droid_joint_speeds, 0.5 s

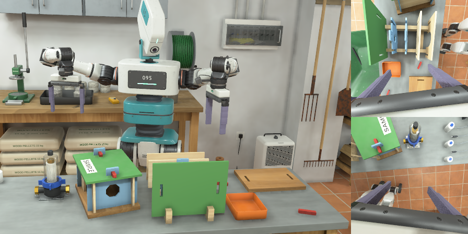R joints 132 62 -115 103 -69 98 -141, 419 -336 1111, 0 0 -100, 0 -100 0, 128. L joints 117 37 -111 55 110 -99 -51, 573 348 1118, 0 0 -100, -92 -39 0, 128. Torso joints 391. Base. Camera 2092 260 1592, -96 -5 -28, -6 100 4

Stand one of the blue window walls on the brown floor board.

[0.02, 0.01, 0.01, 0.03, 0.00, 0.01, 0.02, 0.00, 0.02, 0.03, 0.00, 0.05, 0.00, 0.00, 0.02, 0.00, 0.000, 0.164, -0.014, -0.347]
